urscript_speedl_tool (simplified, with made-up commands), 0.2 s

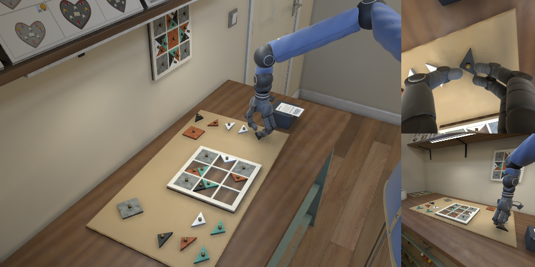R 253 967 1357, 1 100 0, 64 -1 -77, 20, tips 0 -22 158, 15 21 160, -15 20 160. Base. Camera 1004, 0 58 81, 100 1 0

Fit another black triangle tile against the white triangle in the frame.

speedl(in_tool([0.002, 0.000, 0.054, -0.01, 0.00, -0.04]), a=5)
rq_move(238)
set_thumb([0.000, 0.024, 0.000])
set_index([0.000, -0.026, 0.000])
set_middle([0.000, -0.026, -0.001])
set_base([0.000, 0.000, 0.00])
